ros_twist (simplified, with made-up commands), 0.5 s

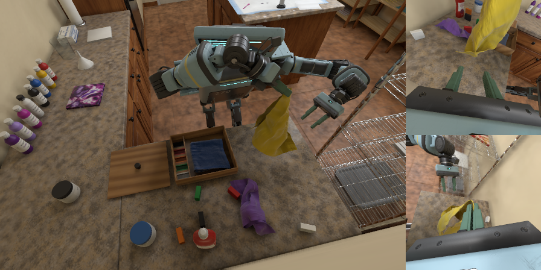R 527 36 1329, 33 73 -59, 81 11 58, 2. L 497 227 1092, 24 -78 -57, -95 -30 1, 45. Base. Camera 932 -287 1763, -57 7 -82, 19 98 -5

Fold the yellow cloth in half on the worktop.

right_twist: {linear: {x: 0.012, y: -0.005, z: -0.001}, angular: {x: 0.16, y: 0.44, z: -0.39}}
right_gripper: {position: 0.000}
left_twist: {linear: {x: 0.000, y: 0.000, z: 0.000}, angular: {x: 0.00, y: 0.00, z: 0.00}}
left_gripper: {position: 0.045}
cmd_vel: {linear: {x: 0.000, y: 0.000}, angular: {z: 0.000}}
